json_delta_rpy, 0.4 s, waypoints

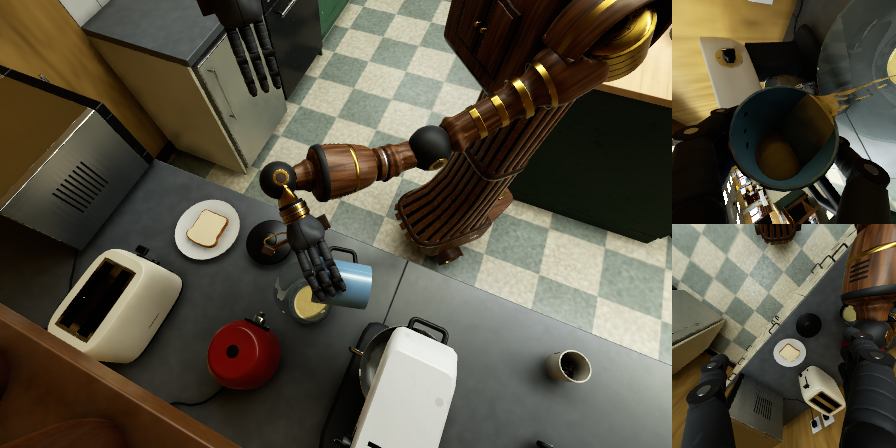R 686 8 535, 0 0 -100, 0 100 0, 126, tips 0 -75 145, 23 74 147, 0 74 147, -23 74 147. L 694 399 286, -12 86 -50, -10 -51 -85, 85, tips 0 50 145, 23 -49 147, 0 -52 147, -23 -51 147. Camera 708 590 974, -10 -41 -91, -94 35 -6

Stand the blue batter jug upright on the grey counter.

{"right": {"position": {"x": -0.7, "y": -0.1, "z": 0.5}, "rotation": {"roll": 0.0, "pitch": 0.1, "yaw": 0.0}}, "left": {"position": {"x": 0.2, "y": -1.0, "z": 1.8}, "rotation": {"roll": 0.7, "pitch": 1.2, "yaw": 0.0}, "grip": 0.56, "thumb": {"thumb_x": 0.0, "thumb_y": -30.7, "thumb_z": -3.9}, "index": {"index_x": 0.0, "index_y": 15.8, "index_z": -0.7}, "middle": {"middle_x": 0.0, "middle_y": 18.2, "middle_z": -0.7}, "ring": {"ring_x": 0.0, "ring_y": 17.2, "ring_z": -0.8}}}
